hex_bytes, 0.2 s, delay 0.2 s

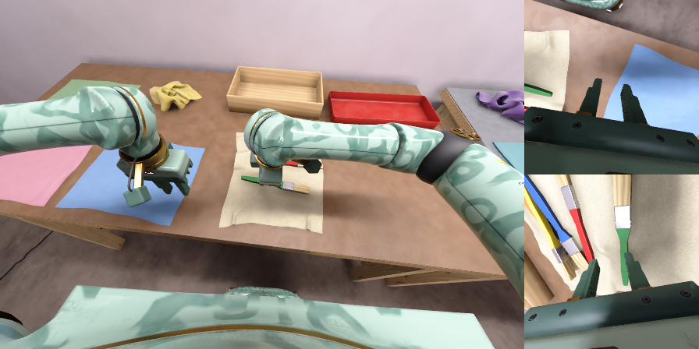R 24 419 280, 3 95 32, -8 32 -94, 39. L -197 384 206, -1 100 1, -100 -1 9, 31. Base. Camera 480, 0 84 54, 100 0 0

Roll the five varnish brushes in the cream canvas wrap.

8C66E286C6887F2810BA0800800800800800800B8A800800800
